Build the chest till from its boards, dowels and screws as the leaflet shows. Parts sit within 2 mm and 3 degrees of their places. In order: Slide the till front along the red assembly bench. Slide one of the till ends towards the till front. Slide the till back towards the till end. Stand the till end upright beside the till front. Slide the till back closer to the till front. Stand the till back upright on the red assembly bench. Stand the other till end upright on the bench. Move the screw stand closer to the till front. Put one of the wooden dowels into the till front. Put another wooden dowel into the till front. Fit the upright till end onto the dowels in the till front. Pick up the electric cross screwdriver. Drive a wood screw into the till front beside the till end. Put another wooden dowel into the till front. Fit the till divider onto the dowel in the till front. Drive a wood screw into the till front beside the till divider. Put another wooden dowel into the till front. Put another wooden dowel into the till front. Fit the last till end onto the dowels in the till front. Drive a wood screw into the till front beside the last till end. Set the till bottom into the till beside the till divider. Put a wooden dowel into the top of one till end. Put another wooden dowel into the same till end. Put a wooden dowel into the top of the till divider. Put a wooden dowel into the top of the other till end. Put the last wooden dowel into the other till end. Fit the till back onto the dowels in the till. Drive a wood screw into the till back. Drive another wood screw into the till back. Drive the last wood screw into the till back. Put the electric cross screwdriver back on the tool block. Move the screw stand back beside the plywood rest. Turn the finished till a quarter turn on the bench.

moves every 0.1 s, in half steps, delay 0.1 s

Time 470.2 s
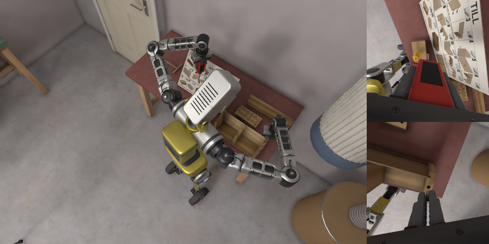C565 R623844387500600500599500484006e619783315 L522796486497600500594502535042e457767495

hold
hold
R500508500
R502516501
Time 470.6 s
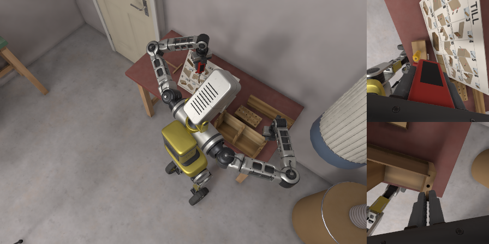C565 R623845386500600500599500484006e619783315 L523796486497600500594502535042e457767495

R503522499500498500500
R503528499
R503526499
R500522500
